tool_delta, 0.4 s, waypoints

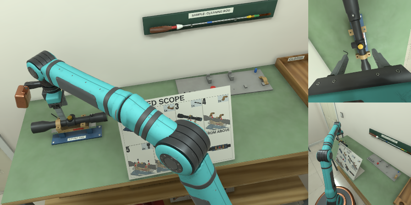R -416 740 701, -1 100 0, 15 0 -99, 72. Base. Camera 1757, -5 72 70, 100 7 0

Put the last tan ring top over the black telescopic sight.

R657476507500501498500 B500500500
